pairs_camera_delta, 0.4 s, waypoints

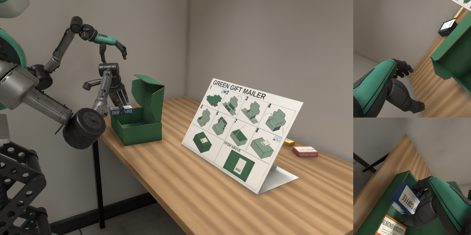R -243 -37 1237, 34 85 41, -39 -27 88, 53, tips 16 11 125, 21 79 125, 4 79 125, -13 78 121, -28 75 109. L -292 -273 1334, 18 78 60, -93 34 -17, 80, tips 15 1 124, 21 -94 125, 4 -94 125, -12 -95 122, -28 -95 107. Base. Camera 1265, 1 -95 -32

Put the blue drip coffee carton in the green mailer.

R: position x=+31 y=+0 z=+62 rotation rx=+0.5 ry=-1.9 rz=-0.6 grip=-15 thumb thumb_x=+0 thumb_y=+13 thumb_z=-1 index index_x=+0 index_y=-8 index_z=-1 middle middle_x=+0 middle_y=-4 middle_z=-1 ring ring_x=+0 ring_y=-1 ring_z=+0 little little_x=+0 little_y=+0 little_z=+0 | L: position x=+0 y=+0 z=+0 rotation rx=-0.1 ry=+0.0 rz=+0.0 grip=+1 thumb thumb_x=+0 thumb_y=+0 thumb_z=+0 index index_x=+0 index_y=+0 index_z=+0 middle middle_x=+0 middle_y=+0 middle_z=+0 ring ring_x=+0 ring_y=+1 ring_z=+0 little little_x=+0 little_y=+0 little_z=+0 | base forward=+0 left=+0 turn_left=+0.0
